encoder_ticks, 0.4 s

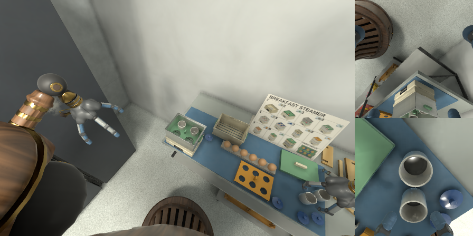R joints 101 92 -125 108 79 -56 -150, 371 -666 895, 0 0 -100, -94 34 0, 179, tips 0 -141 158, 140 0 160, 0 57 180, -58 0 179. L joints -75 -61 98 129 84 -103 -93, 419 476 1095, 9 -26 -96, 44 88 -20, 195, tips 0 110 179, 110 0 179, 0 -110 179, -110 0 179. Torso joints 449. Base. Camera 105 16 1687, 60 14 -79, 22 -98 0
3197,3091,621,3282,2949,1414,345,179,0,-141,158,140,0,160,0,57,180,-58,0,179,1199,1350,3158,3521,3005,875,988,195,0,110,179,110,0,179,0,-110,179,-110,0,179,449,0,0,2048

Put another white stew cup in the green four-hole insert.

3193,3073,610,3269,2932,1422,348,179,0,-141,158,140,0,161,0,57,180,-57,-1,179,1199,1350,3158,3521,3005,875,987,195,0,110,179,110,0,179,0,-110,179,-110,0,179,449,0,0,2048
